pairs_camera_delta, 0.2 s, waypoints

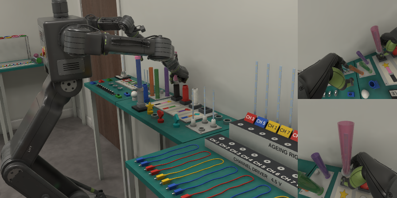R 146 -96 1866, -19 64 75, 91 -17 38, 19, tips 15 23 124, 15 70 125, 6 43 73, -10 40 65, -22 39 59. L -20 -224 1899, 5 95 30, -71 25 -66, 20, tips 15 -22 124, 15 -72 125, 6 -43 74, -10 -40 66, -21 -39 59. Base. Camera 1352, -6 -95 -31

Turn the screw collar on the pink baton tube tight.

R: position x=+1 y=+0 z=+0 rotation rx=+0.8 ry=+14.7 rz=+4.8 grip=-17 thumb thumb_x=+2 thumb_y=+13 thumb_z=-3 index index_x=+2 index_y=-14 index_z=-4 middle middle_x=+0 middle_y=+0 middle_z=-3 ring ring_x=+0 ring_y=+0 ring_z=-3 little little_x=+1 little_y=+0 little_z=-3 | L: position x=+0 y=+0 z=+0 rotation rx=+0.1 ry=+0.0 rz=+0.0 grip=+1 thumb thumb_x=+0 thumb_y=+0 thumb_z=+0 index index_x=+0 index_y=+1 index_z=+0 middle middle_x=+0 middle_y=+0 middle_z=+0 ring ring_x=+0 ring_y=+0 ring_z=+0 little little_x=+0 little_y=+1 little_z=+0 | base forward=+0 left=+0 turn_left=+0.0
